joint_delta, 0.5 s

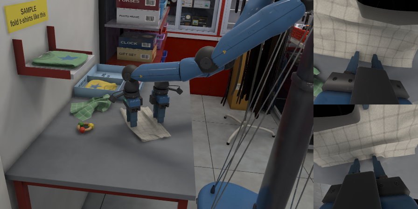R joints -28 21 70 0 -90 0, 504 12 835, 0 0 -100, 47 -88 0, 40. L joints -14 40 37 2 -79 -139, 617 76 836, -4 -2 -100, -47 89 0, 40. Torso joints 756. Base. Camera 457 1141 1443, 5 -90 -43, -99 -8 7

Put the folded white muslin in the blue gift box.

R501501492500507499501 L500506481500513500500 B500500500
